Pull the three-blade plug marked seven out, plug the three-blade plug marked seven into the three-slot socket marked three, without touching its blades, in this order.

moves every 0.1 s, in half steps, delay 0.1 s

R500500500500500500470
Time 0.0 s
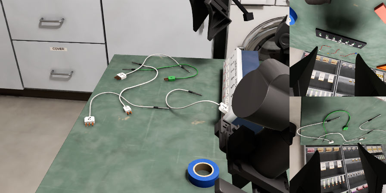C533 R537612502435571474537500407075 L530613342443581514487508401075

R499502492501502496500
R499504477501506488500
R498502456501512478500
R496496438503516470500
R497494423504518468500
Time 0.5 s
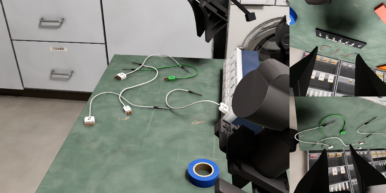C533 R537613495441578478532497405045 L530613342443581514487508401075

R503496415505518466500
R505498409503516465500
R502496407503516465500
R500496403505516466500
R501500398506516465500
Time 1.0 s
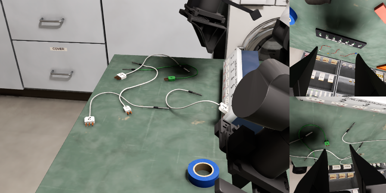C533 R537613473463592487515493401045 L530613342443581514487508401075

R503504395505518464500
R503504398503518462500
R504504401503516462500
R505506406505516464500
R508512412505518464500
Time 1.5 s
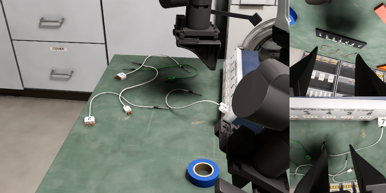C533 R537613449490599493498493400045 L530613342443581514487508401075

R510516416505518464500
R509518424503516465500
R506518438503514470500
R503516455502512477500
R505512469503508482500
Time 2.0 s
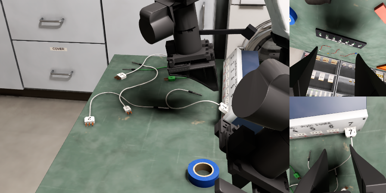C533 R538617431516599495483498401045 L530613342443581514487508401075

R506508482502506487500
R506506489
hold
R502504497
hold
R502508491
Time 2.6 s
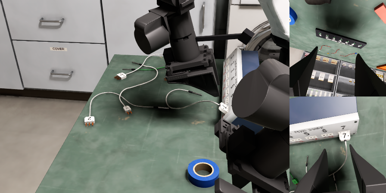C533 R538618428522598495480500402045 L530613342443581514487508401075

R500516483498502496500
R501526478496502495500
R505536476496504492500
R511538481497504490500
R517538487
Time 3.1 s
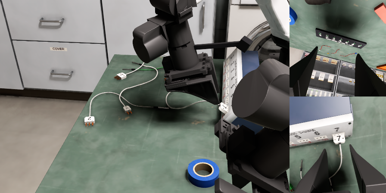C533 R538622425524597492478498402045 L530613342443581514487508401075

R516530492500502493500
R513522492499502494500
R509516494
R508514496498500499500
R508510496
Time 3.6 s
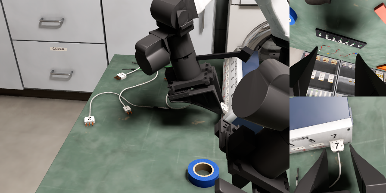C533 R541627424527596491477498403045 L530613342443581514487508401075

hold
hold
hold
R502496494497500500460
R502496494497500500460
R502496494497500500461
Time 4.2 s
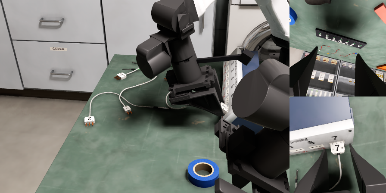C533 R541628424527596492477498403039 L530613342443581514487508401075

R502496497
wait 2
R486488502498502509500
R470480507498504513500
R461476509499504519500
R450470510496504522500
R443464513495506526500
R438462514495506526500
R438462514495508526500
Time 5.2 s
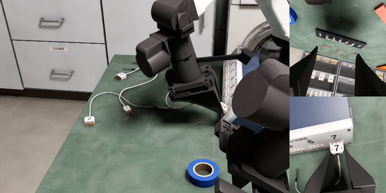C533 R540627424525596492477498403023 L530613342443581514487508401075

R440466513495506526500
R464478508
hold
hold
R500492520500498503500
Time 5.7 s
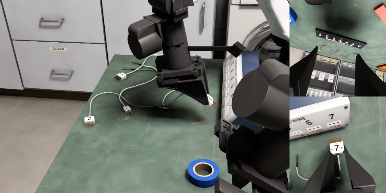C533 R532623426515598489474494404023 L530613342443581514487508401075

R508490543
R517488567500498497500
R523488584500496493500
R527490592500496490500
R530492594500496490500
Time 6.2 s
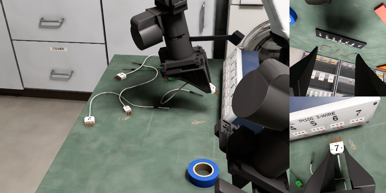C533 R535622440519598491476496403023 L530613342443581514487508401075

R527490587502496491500
R524492578502496491500
R522498561
R519504544
R517506530
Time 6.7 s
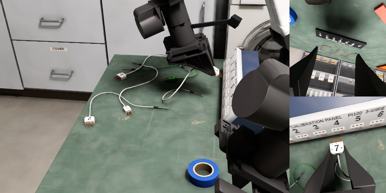C533 R541622458527596492478498403023 L530613342443581514487508401075

R513506520
R508504513
R504502508
hold
hold
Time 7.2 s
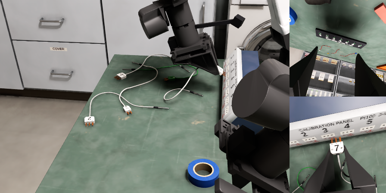C533 R544624461527596492478498403023 L530613342443581514487508401075

hold
R505504514499500502500
R512512521500502500500
R512514521
R508510516499502502500
R504504511
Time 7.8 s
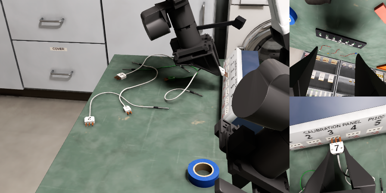C533 R545626464529595492477499403023 L530613342443581514487508401075

R505502506
R505502504
R502500504500500500500
hold
hold
R506502502501498498500
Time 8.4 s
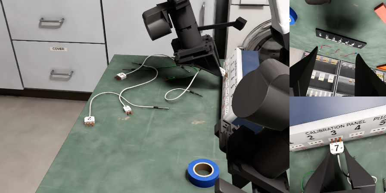C533 R546627465528596492476499403023 L530613342443581514487508401075

R512504501504496498500
R517508500505498494500
R526512499504498491500
R534514498502496487500
R545518496503496482500
R556518494502496477500
R568520493503496472500
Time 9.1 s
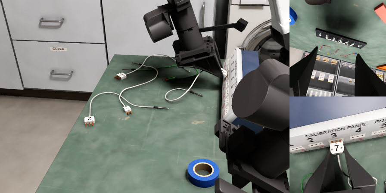C533 R548628464529595492477499403023 L530613342443581514487508401075

R569518494501496471500
R566514494501496471500
hold
R566514494
hold
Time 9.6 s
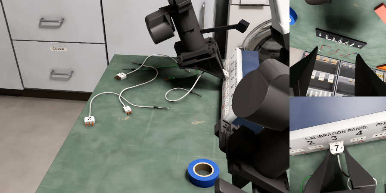C533 R549629464530595492477499403023 L530613342443581514487508401075

hold
R548512496504498478500
R531508498504498488500
R513504502504498495500
R498500506505500504500
R488496506504500508500
R484492505503500512500
R482492504
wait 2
R492496501502498507522
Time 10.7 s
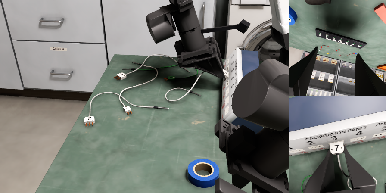C533 R548628464528596493476500403023 L530613342443581514487508401075

R499500502502498504500
R500500503502498501500
R500498503502498504500
R498490503501498508500
R493482502496498515500
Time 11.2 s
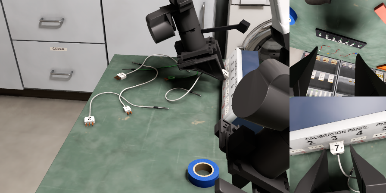C533 R548628464528596493477500403045 L530613342443581514487508401075

R492470501491498518500
R492462501488498523500
R492452501484500528500
R493448500483500530500
R497446498485500531500
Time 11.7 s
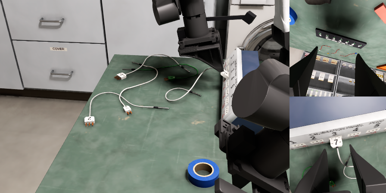C533 R546621465513598487478490403045 L530613342443581514487508401075

R501448498486500529500
R504456498488500523500
R504468498490500517500
R503482500
hold
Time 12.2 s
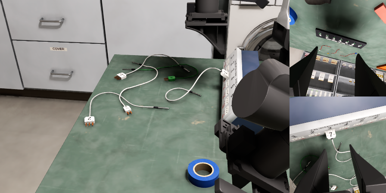C533 R546609464492597476482475405045 L530613342443581514487508401075

hold
hold
hold
hold
hold
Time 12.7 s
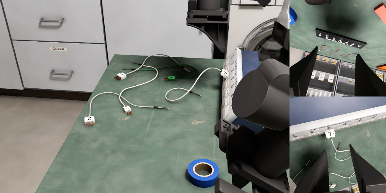C533 R546609464491597476482474405045 L530613342443581514487508401075

hold
hold
hold
hold
hold
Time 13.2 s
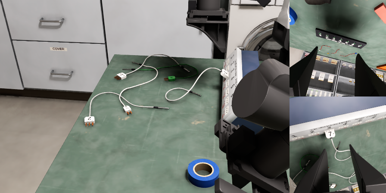C533 R546609464491597476482474405045 L530613342443581514487508401075

done
